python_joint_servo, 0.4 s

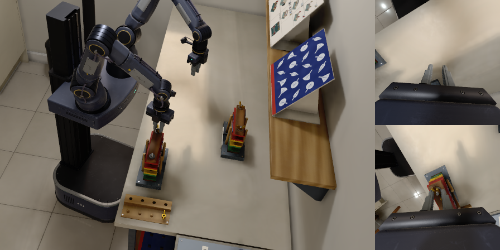R joints -17 23 -12 112 -20 49 114, 411 -189 198, -1 1 -100, 100 -9 -1, 19. L joints 6 21 16 105 -29 62 10, 430 202 242, 0 0 -100, 26 96 0, 24. Torso joints 569. Base. Camera 822 -1353 1535, -16 67 -72, 92 36 13
right.servo_j([-0.301, 0.406, -0.212, 1.953, -0.343, 0.862, 1.997])
right.gripper.move(0.019)
left.servo_j([0.097, 0.364, 0.287, 1.837, -0.514, 1.077, 0.183])
left.gripper.move(0.024)
torso.move(0.569)
base.move(0.000, 0.000, 0.000)

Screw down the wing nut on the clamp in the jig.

right.servo_j([-0.223, 0.378, -0.099, 1.944, -0.394, 0.908, 1.490])
right.gripper.move(0.024)
